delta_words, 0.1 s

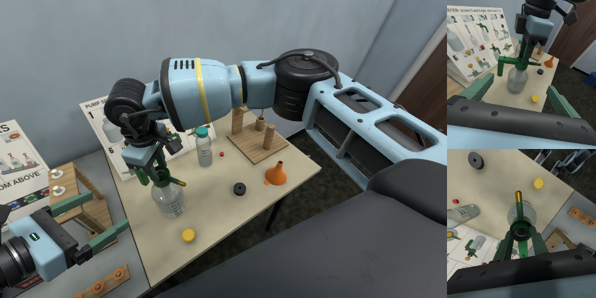R -172 414 304, 0 100 1, -24 1 -97, 35. L -250 384 177, 49 41 77, 85 -1 -53, 110. Base. Head -24 47. Camera 1384, 0 74 68, 100 0 0

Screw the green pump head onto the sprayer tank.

R down 1 cw 19 close 9 L right 0 E500500
